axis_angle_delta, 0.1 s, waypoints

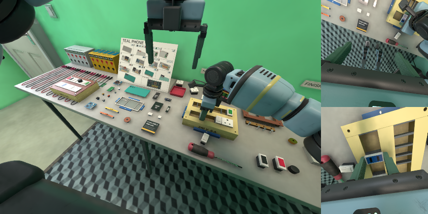R 608 -78 61, 1 0 -100, 99 -15 1, 43. L 514 71 333, 0 0 -100, 0 -100 0, 110. Base. Head 15 44. Camera 206 21 457, 70 19 -69, 26 -97 0

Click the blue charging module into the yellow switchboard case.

right position: 0.0 0.0 0.2; rotation: -0.20 0.67 0.71 0.8; gripper: 5.5
left position: 0.0 0.0 0.0
base: 0.0 0.0 0.0
head: -0.7 0.0
